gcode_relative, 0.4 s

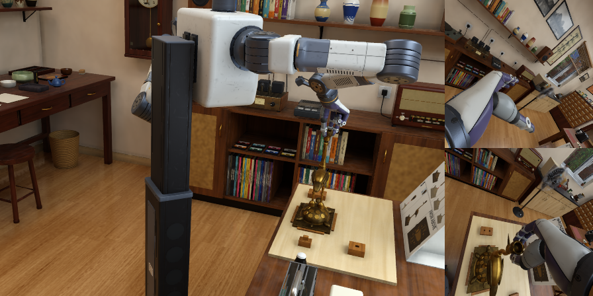R 421 -115 334, -1 1 -100, 95 32 -1, 24, tips 15 25 124, 24 64 125, 6 64 125, -10 43 56, -22 42 51. L 264 490 533, 79 -59 -14, -60 -80 -4, 96, tips 15 12 123, 21 -106 124, 4 -106 125, -13 -107 122, -28 -104 102. Base. Camera -566 -1277 782, 42 84 -34, 90 -43 6

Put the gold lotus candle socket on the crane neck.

T1 G91 G1 X0.0 Y0.3 Z0.4 A-0.4 B0.4 C-45.5 S9.1
T1 M100 (thumb) 1.1 3.6 -0.7
T1 M100 (index) 0.1 -1.2 -0.4
T1 M100 (middle) 0.1 -1.2 -0.4
